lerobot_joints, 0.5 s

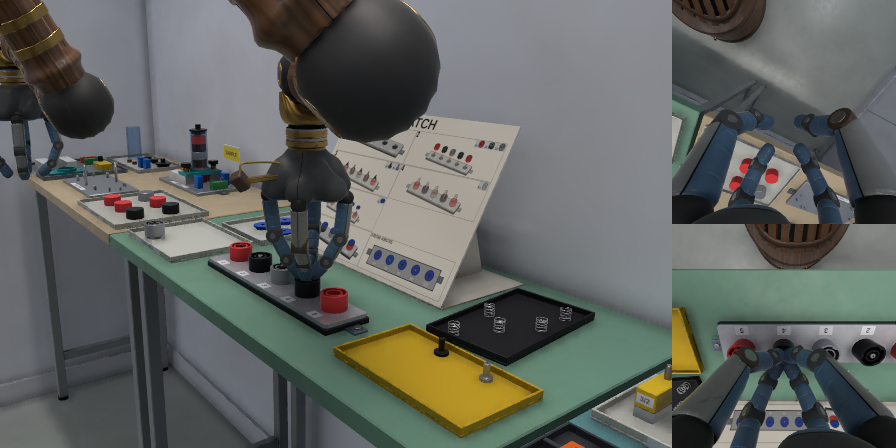R joints 47 46 -105 108 44 -92 22, 521 -73 60, 0 0 -100, 71 70 0, 3, tips 0 -11 179, 11 0 180, -1 11 180, -12 -1 179. L joints -5 29 88 114 -31 -112 -111, 286 659 123, 0 0 -100, -96 26 0, 47, tips 0 33 179, 33 0 179, 0 -34 179, -34 0 179. Torso joints 551. Base. Camera 11 -828 371, 58 77 -26, 80 -60 1
{"right_j1.pos": 46.7, "right_j2.pos": 45.9, "right_j3.pos": -105.1, "right_j4.pos": 107.8, "right_j5.pos": 43.8, "right_j6.pos": -91.7, "right_j7.pos": 21.5, "right_grip.pos": 2, "right_thumb_x.pos": 0.0, "right_thumb_y.pos": -11.2, "right_thumb_z.pos": 178.8, "right_index_x.pos": 11.2, "right_index_y.pos": 0.2, "right_index_z.pos": 179.7, "right_middle_x.pos": -0.6, "right_middle_y.pos": 11.5, "right_middle_z.pos": 179.8, "right_ring_x.pos": -11.7, "right_ring_y.pos": -0.7, "right_ring_z.pos": 179.4, "left_j1.pos": -5.1, "left_j2.pos": 28.7, "left_j3.pos": 88.2, "left_j4.pos": 114.1, "left_j5.pos": -31.1, "left_j6.pos": -112.0, "left_j7.pos": -110.9, "left_grip.pos": 24, "left_thumb_x.pos": 0.0, "left_thumb_y.pos": 33.3, "left_thumb_z.pos": 178.5, "left_index_x.pos": 33.2, "left_index_y.pos": -0.1, "left_index_z.pos": 178.7, "left_middle_x.pos": 0.2, "left_middle_y.pos": -33.6, "left_middle_z.pos": 179.0, "left_ring_x.pos": -33.6, "left_ring_y.pos": 0.5, "left_ring_z.pos": 178.9, "t1.pos": 550.7, "forward.pos": 0.0, "left.pos": 0.0, "turn_left.pos": 0.0}

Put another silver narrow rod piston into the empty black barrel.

{"right_j1.pos": 46.8, "right_j2.pos": 46.0, "right_j3.pos": -105.1, "right_j4.pos": 107.8, "right_j5.pos": 43.8, "right_j6.pos": -91.7, "right_j7.pos": 21.5, "right_grip.pos": 10, "right_thumb_x.pos": 0.0, "right_thumb_y.pos": -19.9, "right_thumb_z.pos": 178.7, "right_index_x.pos": 19.9, "right_index_y.pos": 0.2, "right_index_z.pos": 179.1, "right_middle_x.pos": -0.6, "right_middle_y.pos": 20.0, "right_middle_z.pos": 179.2, "right_ring_x.pos": -19.4, "right_ring_y.pos": -0.2, "right_ring_z.pos": 178.8, "left_j1.pos": -5.1, "left_j2.pos": 28.7, "left_j3.pos": 88.2, "left_j4.pos": 114.1, "left_j5.pos": -31.1, "left_j6.pos": -112.0, "left_j7.pos": -110.9, "left_grip.pos": 24, "left_thumb_x.pos": 0.0, "left_thumb_y.pos": 32.8, "left_thumb_z.pos": 178.5, "left_index_x.pos": 32.9, "left_index_y.pos": -0.1, "left_index_z.pos": 178.6, "left_middle_x.pos": 0.2, "left_middle_y.pos": -33.1, "left_middle_z.pos": 178.9, "left_ring_x.pos": -33.7, "left_ring_y.pos": 0.4, "left_ring_z.pos": 178.9, "t1.pos": 550.7, "forward.pos": 0.0, "left.pos": -0.1, "turn_left.pos": 0.0}
